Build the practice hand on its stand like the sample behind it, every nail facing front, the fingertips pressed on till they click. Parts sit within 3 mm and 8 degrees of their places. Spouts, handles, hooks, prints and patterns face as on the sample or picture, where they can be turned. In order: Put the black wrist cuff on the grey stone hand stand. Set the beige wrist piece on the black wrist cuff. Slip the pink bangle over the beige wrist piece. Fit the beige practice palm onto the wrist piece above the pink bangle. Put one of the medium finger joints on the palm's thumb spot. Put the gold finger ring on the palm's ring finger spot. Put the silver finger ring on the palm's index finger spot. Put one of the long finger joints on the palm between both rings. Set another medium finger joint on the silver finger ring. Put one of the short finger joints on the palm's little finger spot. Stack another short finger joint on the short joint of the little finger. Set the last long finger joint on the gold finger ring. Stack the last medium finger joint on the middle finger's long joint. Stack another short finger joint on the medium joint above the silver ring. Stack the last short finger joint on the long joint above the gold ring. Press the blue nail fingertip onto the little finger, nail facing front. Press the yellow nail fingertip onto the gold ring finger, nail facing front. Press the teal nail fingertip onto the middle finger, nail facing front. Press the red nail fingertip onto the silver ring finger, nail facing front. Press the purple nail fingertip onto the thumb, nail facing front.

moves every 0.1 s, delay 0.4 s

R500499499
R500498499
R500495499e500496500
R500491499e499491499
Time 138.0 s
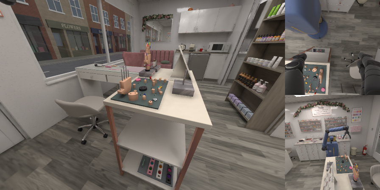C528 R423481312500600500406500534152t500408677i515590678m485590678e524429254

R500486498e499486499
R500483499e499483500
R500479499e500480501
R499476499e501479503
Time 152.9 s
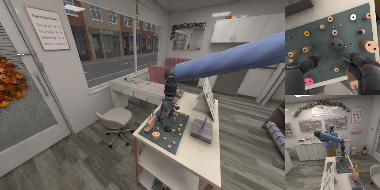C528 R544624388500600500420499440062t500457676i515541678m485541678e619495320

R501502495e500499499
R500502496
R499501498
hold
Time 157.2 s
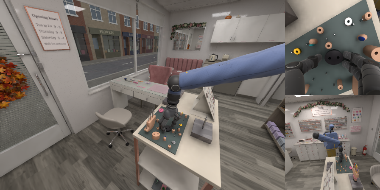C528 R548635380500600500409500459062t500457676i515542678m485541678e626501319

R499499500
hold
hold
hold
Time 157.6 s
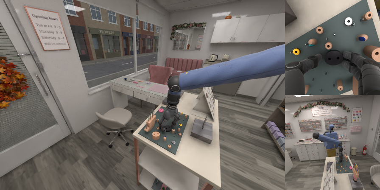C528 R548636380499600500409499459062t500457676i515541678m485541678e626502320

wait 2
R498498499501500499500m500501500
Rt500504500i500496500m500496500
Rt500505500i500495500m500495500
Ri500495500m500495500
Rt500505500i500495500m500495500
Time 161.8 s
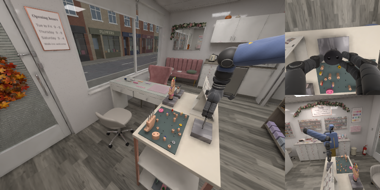C528 R608600377500600500433500426048t500464676i515537678m485533678e651482280

hold
hold
hold
hold
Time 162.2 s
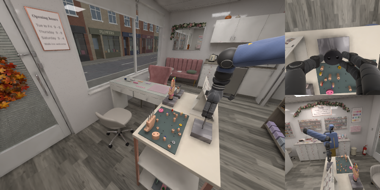C528 R608601377500600500433500426048t500464676i515537678m485533678e651482280

R498500498
R497501497500502500500
R497502496500503500500
R497502496500503500500
R498503497
R498504499
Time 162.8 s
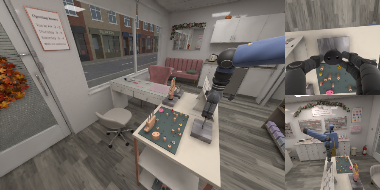C528 R608601377500600500433500426048t500464676i515537678m485533678e651482280

R498505499
R498505499i500491498m500495499
R499503499
R499501500
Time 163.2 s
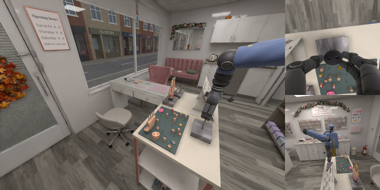C528 R608603375500600500430500428048t500464676i515537678m485533678e652483280

hold
hold
hold
R498508499
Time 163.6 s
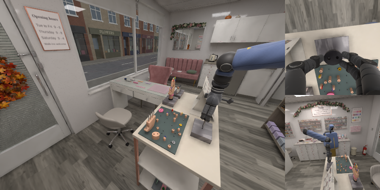C528 R607605375500600500430500428048t500463676i515536678m485533678e653485281

R498518499
R499526499e509522510
R499527500e513529510
R499528499e511528510
R499527499
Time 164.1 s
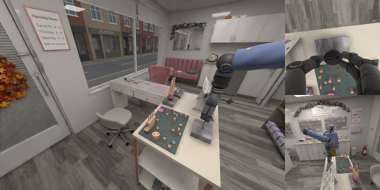C528 R607607376500600500430500428048t500463676i515536678m485532678e653485281

R499522499
R498517499t500506499i500494498m500496499
R498510499t500502500i500498500m500499500
R499504499t500499500i500501500m500501500
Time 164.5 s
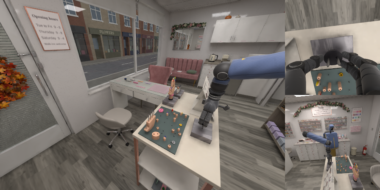C528 R607618376500600499430500428048t500463676i515536678m485532678e657495285

Rt500498500i500502500m500502500
Rt500497500i500503500m500504500
Rt500496500i500504500m500504500
Rt500497500i500503500m500505500
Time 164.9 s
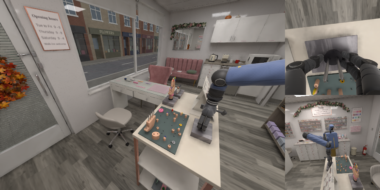C528 R607626375500600500430500428049t500463677i515537678m485533678e658499287

R499496500i500501500m500504500
R499486500m500503500
R499473499
R498459499e495480490
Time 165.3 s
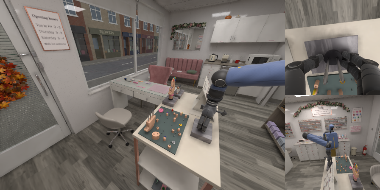C528 R607627375500600500430500428056t500460677i515540678m485536678e658500287

R497449499e492474488
R495445499e490474489
R491449498e490477491
R478464497500496499500
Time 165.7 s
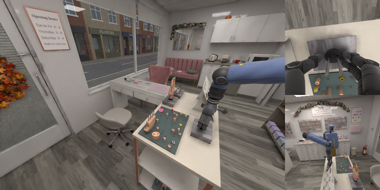C528 R607622375500600500430500428060t500458677i515541678m485540678e658497285

R463480495500492500500t500504500i500496500m500496500
R451499492499488500500t500505500i500495500m500495500
R447509491499486500500t500505500i500495500m500495500e483498520
R446515491500485500500t500505500i500495500m500495500e482500522
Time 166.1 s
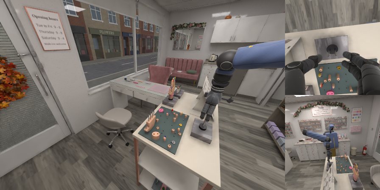C528 R606601375500600500430500428060t500458677i515541678m485540678e654486280

R446516491500484500500t500503500i500498500m500498500e483502523
R446517490500484501500t500506499i500495499m500496499e482505525
R447517490500485501500t500502500i500498500m500499500e480505525
R447517491500485501500t500499500e478505526
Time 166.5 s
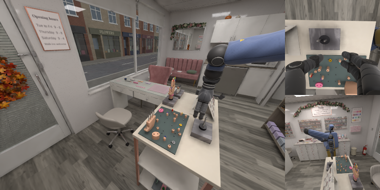C528 R588599373501600500442500418051t500462677i515537678m485536678e648482285

R447517491500485501500t500498500e476506527
R445517491500484501500t500499500
R446517490500484500500
R447517491500485500500
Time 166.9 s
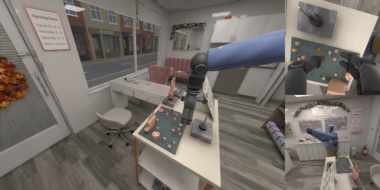C528 R566606369501600500462500407042t500468676i515532678m485532678e639482295

R448517491500485501500e469507527
R454515492500487501500e472506523
R462513493501490501500e476507519
R473511495501494501500
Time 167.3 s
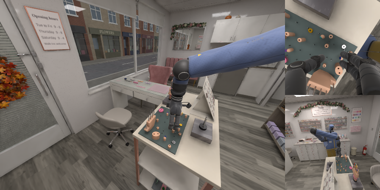C528 R545613365501600500484500401044t500466676i515533678m485533678e627484307

R485508497
R493504499
R497502499
hold
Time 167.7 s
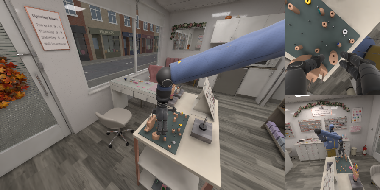C528 R526620362501600500502500400044t500466676i515533678m485533678e613486317

R499500499
hold
hold
R499509500499501500500
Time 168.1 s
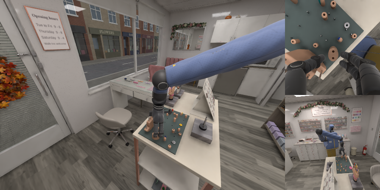C528 R522623361500600501504501400044t500466676i515533678m485533678e611487320

R499519500
R499522500
R498516499t500504500i500496500m500496500
R498509498t500505500i500495500m500495500
R498504499i500495500m500495500
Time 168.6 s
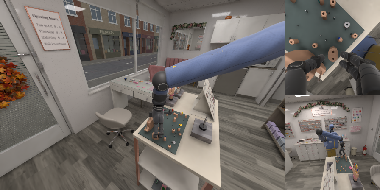C528 R522626362500600500503500400044t500466676i515533678m485533678e611489321

Rt500505500i500495500m500495500
R499500500t500504500i500495500m500495500
Rt500499500i500499500m500495500
Rt500502499i500498499m500499499
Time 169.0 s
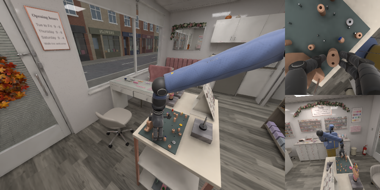C528 R522632361500600500503500400037t500470676i515529678m485529678e611494324

Rt500505499i500496499m500498499
Rt500509498i500495499m500497499
R499498499t500509498i500494499m500495499
R499488499m500494499e499492496
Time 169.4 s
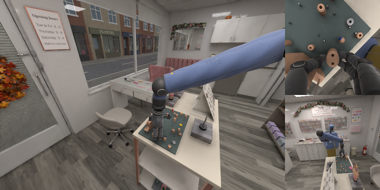C528 R522632362500600500503500400033t500470677i515527678m485525678e611494324

R501478500i500493498e501485490
R514470502500497500500m500494498
R529468504500493500500
R543470507500488500500
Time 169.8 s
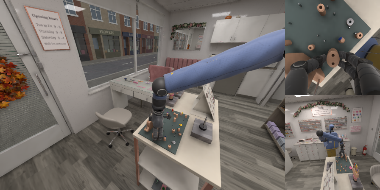C528 R522632361500600500503500400031t500473676i515527678m485526678e611494324

R550476508500484499500
R552479508500483499500e529486469
R552479509500483499500e527487469
R553479508500482499500e526489469
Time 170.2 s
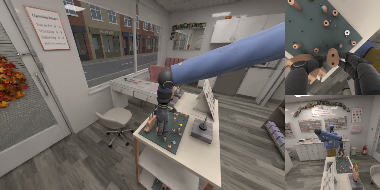C528 R531620363500600500510500401031t500473676i515526678m485526678e616486317

R553480508500482499500e524490470
R553480508500483500500e522491471
R553480509500483499500e519491473
R553480509500482499500e518494475
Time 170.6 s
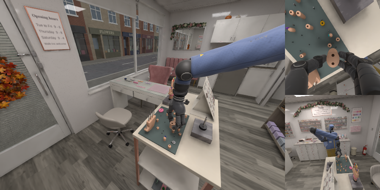C528 R556610367500600500538500407031t500473677i515526678m485526678e631479300

R553479509500482499500e525506478
R553480508501482499500e524508480
R553482508501483499500
R545486507500486499500
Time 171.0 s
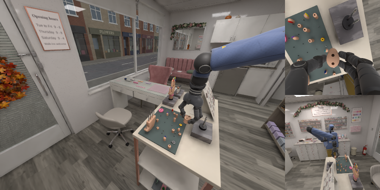C528 R576604370500600500557500418031t500473676i515526678m485526678e638476290

R536491506500490499500e510506493
R522499504500495498500e512513499
R511506502500498499500e511516503
R503507500e507512504
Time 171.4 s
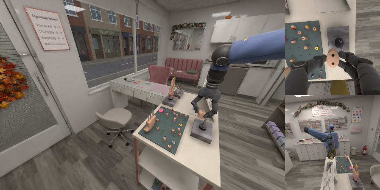C528 R600596374499600500577501437031t500473677i515526678m485526678e647477279

R499504499
R497500499
hold
R499499500
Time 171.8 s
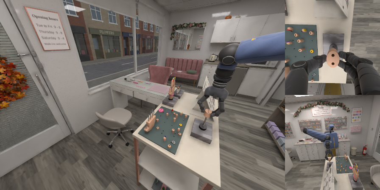C528 R607597376499600500580500440031t500473677i515526678m485526678e651481278

hold
hold
hold
R498499499
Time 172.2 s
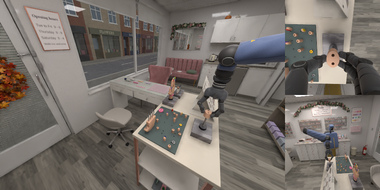C528 R607598376500600500580500440031t500473677i515526678m485526678e652482279

R498500499
R498502498500501500500
R499504498
R499504499
R499504499
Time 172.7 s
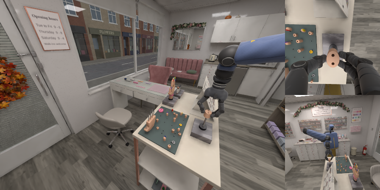C528 R607598376500600500580500440031t500473677i515526678m485526678e652482279

R498504499
R498504499
R499503500
R499501500
